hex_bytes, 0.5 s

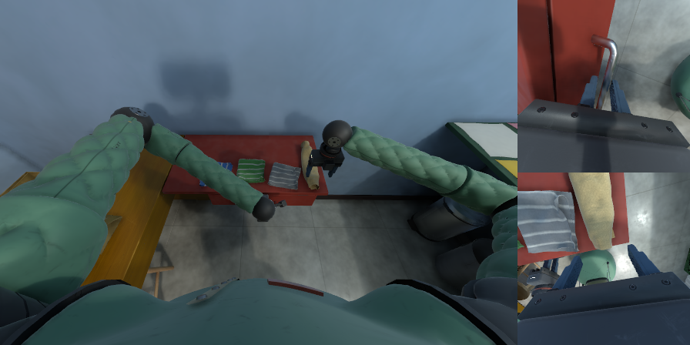R 249 569 436, 0 100 0, 100 0 -1, 83. L 16 760 379, 0 88 47, -1 47 -88, 24. Base. Head 0 52. Camera 1434, 0 79 61, 100 0 0

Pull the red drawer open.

8008008008008008003FB80580482280080080AFFF800800800800800
